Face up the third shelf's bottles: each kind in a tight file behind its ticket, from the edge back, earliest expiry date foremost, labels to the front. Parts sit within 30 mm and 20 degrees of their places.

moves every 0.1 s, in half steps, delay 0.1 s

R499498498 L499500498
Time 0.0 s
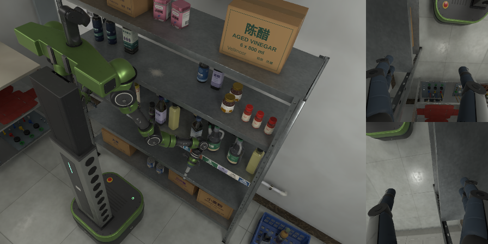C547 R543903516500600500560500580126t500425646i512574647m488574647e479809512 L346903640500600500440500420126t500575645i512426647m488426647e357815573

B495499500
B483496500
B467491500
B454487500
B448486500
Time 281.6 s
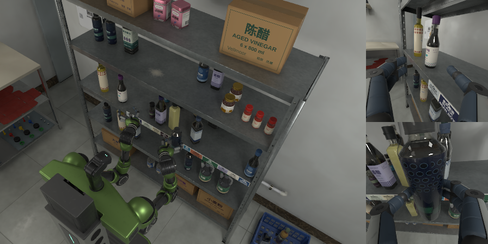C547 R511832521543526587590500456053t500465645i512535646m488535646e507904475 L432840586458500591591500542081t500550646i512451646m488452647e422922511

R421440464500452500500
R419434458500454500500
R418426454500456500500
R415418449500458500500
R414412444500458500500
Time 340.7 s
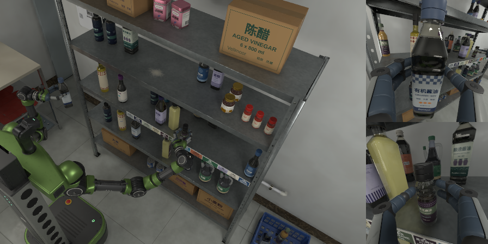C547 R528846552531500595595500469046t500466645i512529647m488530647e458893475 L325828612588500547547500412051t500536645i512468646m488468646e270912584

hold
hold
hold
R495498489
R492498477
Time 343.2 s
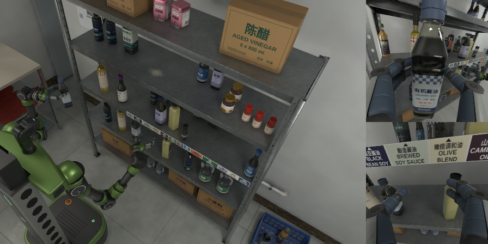C547 R464889571545515588589500454078t500452645i512547647m488547647e406937475 L324828612588500547547500412051t500536645i512468646m488468646e270912584

R401574560495508503500
R401572560495508503500
R399572561493508504500
R401572560493506504500
R401574560493506504500
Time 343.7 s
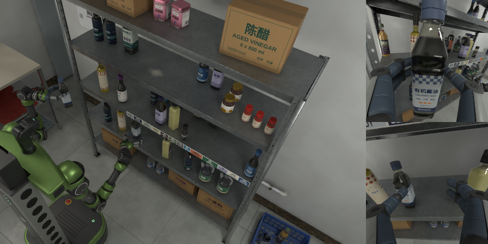C547 R443905584550520584586500449078t500452645i512547647m488547647e390942471 L324828612588500547547500412051t500536645i512468646m488468646e270912584

R402572559495506503500
R412566560495506503500
R429556559497506502500
R454540550497504502500
R478524539
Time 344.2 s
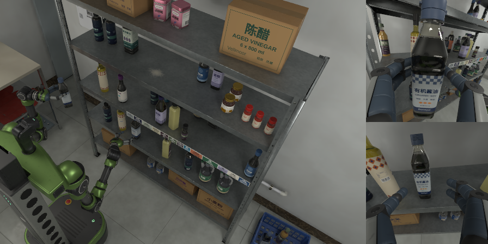C547 R425919597554524581583499444078t500452645i512547647m488547647e383943469 L324828612588500547547500412051t500536645i512468646m488468646e270912584

R494510520
R499502510
hold
hold
hold
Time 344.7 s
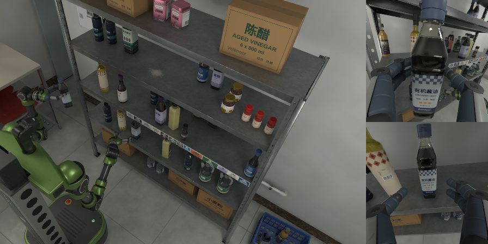C547 R423922602554525580583499444078t500452645i512547647m488547647e383942472 L324828612588500547547500412051t500536645i512468646m488468646e270912584

hold
hold
R502500496
R504500495
hold
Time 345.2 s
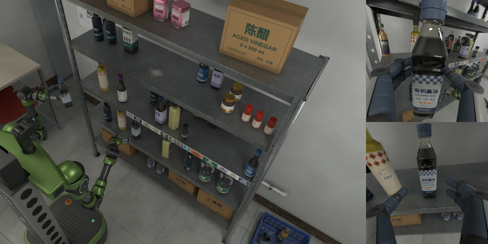C547 R423922601554525580583499444078t500452645i512547647m488547647e383942472 L324828612588500547547500412051t500536645i512468646m488468646e270912584

R502498496
hold
hold
R505498504
R510498512
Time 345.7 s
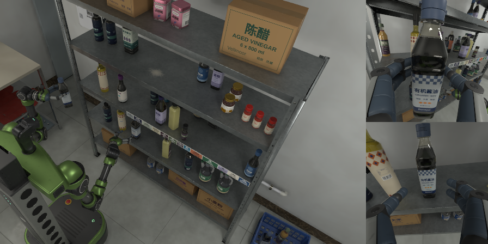C547 R424922601554525580583499444078t500452645i512547647m488547647e383942472 L324828612588500547547500412051t500536645i512468646m488468646e270912584

R522498526500502500500
R531498537
R537496545501502502500
R538498547
R536498544
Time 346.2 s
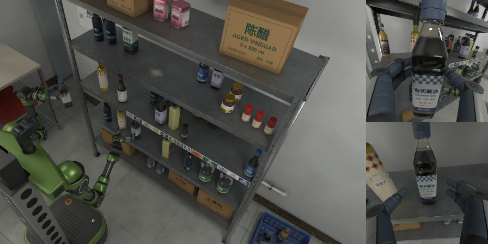C547 R429922608555525580582500443078t500452645i512547647m488547647e385941478 L324828612588500547547500412051t500536645i512468646m488468646e270912584

R532498539500502500500
R529496536
R525498534
R523498531
R520498527
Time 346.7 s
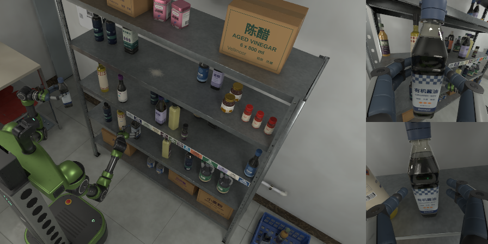C547 R436922618555526579582500443078t500452645i512547647m488547647e390937488 L324828612588500547547500412051t500536645i512468646m488468646e270912584

R516498521
R512496514
R507498507
hold
R502498499
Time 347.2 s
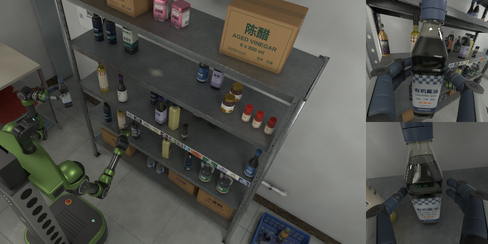C547 R438922621555526579582500443078t500452645i512547647m488547647e392936491 L324828612588500547547500412051t500536645i512468646m488468646e270912584

Rt500505500i500496500m500496500
Rt500506500i500495500m500495500
Rm500495500
Rt500505500i500495500m500495500
Rt500505500i500495500m500495500
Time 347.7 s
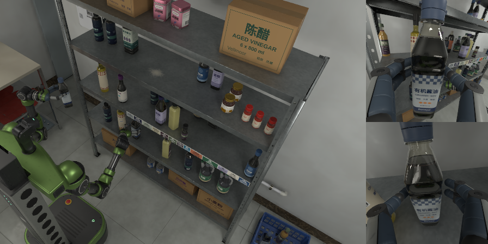C547 R438922621555526579582500443068t500457645i512543647m488542647e392936491 L324828612588500547547500412051t500536645i512468646m488468646e270912584

Rt500505500i500495500m500495500
Rt500505500i500495500m500495500
Rt500500501i500495500m500495500
Ri500495500m500495500
Rt500499500i500495500m500495500
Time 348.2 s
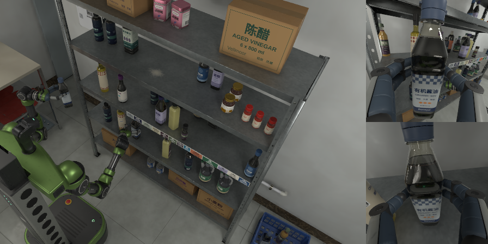C547 R438922621555526579582500443058t500461646i512536647m488536647e392936491 L324828612588500547547500412051t500536645i512468646m488468646e270912584

Ri500495500m500495500
Ri500495500m500495500
Rt500506499i500496499m500497499
Rt500518497i500489498m500489498
Rt500528493i500482495m500482495
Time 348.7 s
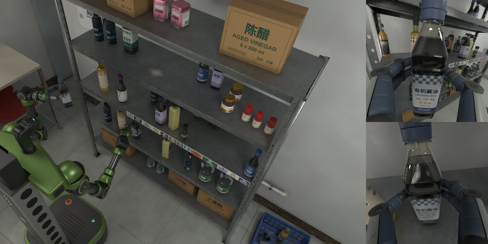C547 R438922621555526579582500443054t500461645i512532647m488532647e392936491 L324828612588500547547500412051t500536645i512468646m488468646e270912584

Rt500530492i500479494m500479494
Rt500530491i500477493m500477493
R501494497t500529492
R501488497
R501478497m500477494
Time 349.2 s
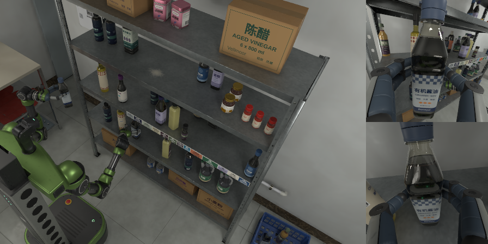C547 R438922621555526579582500443051t500463645i512532647m488532646e392936491 L324828612588500547547500412051t500536645i512468646m488468646e270912584

R501470497
R501466497
R499472496500500500500
R499480496
hold
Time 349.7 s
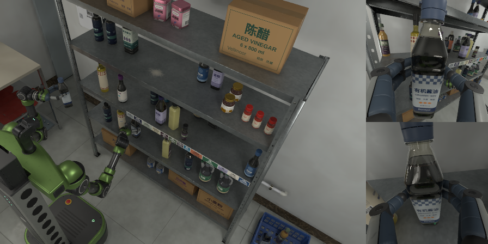C547 R438917621555526579582500443051t500463645i512532647m488532646e392935492 L324828612588500547547500412051t500536645i512468646m488468646e270912584

hold
hold
hold
hold
hold
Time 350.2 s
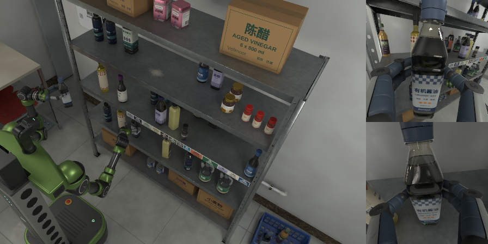C547 R438917621555526579582500443051t500463645i512532647m488532646e392935493 L324828612588500547547500412051t500536645i512468646m488468646e270912584

hold
hold
R493494490
R486494478
R474494460
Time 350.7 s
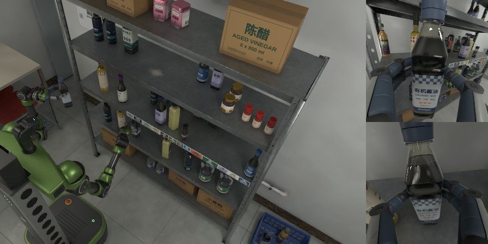C547 R438917621555526579582500443051t500463645i512532647m488532646e392935493 L324828612588500547547500412051t500536645i512468646m488468646e270912584

R463496443
R451494425
R441494414
R441482410
R447464415503500501500
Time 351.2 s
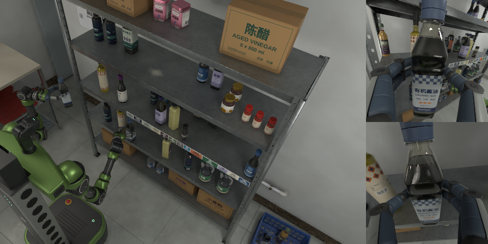C547 R429916607555526579582500443051t500463645i512532647m488532646e387940482 L324828612588500547547500412051t500536645i512468646m488468646e270912584

R464430435
R481400457
R497374478500498500500
R507364486500498500500
R511358491
